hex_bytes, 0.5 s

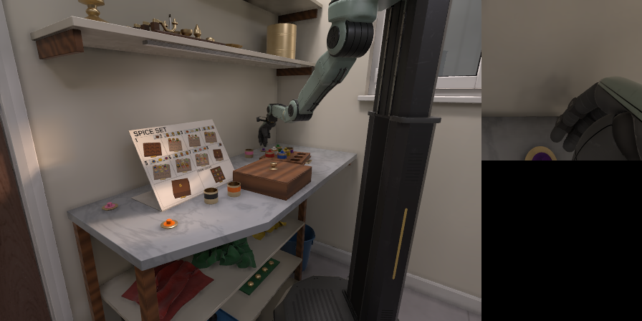R 151 350 1676, 0 100 0, -23 0 97, 30, tips 19 32 148, 30 81 150, 8 81 149, -14 49 79. Base. Camera 402, 0 27 96, 100 0 0

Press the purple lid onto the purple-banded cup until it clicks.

80380A94F800800800DBF8038398008027BC8018007B7801800800800800800800
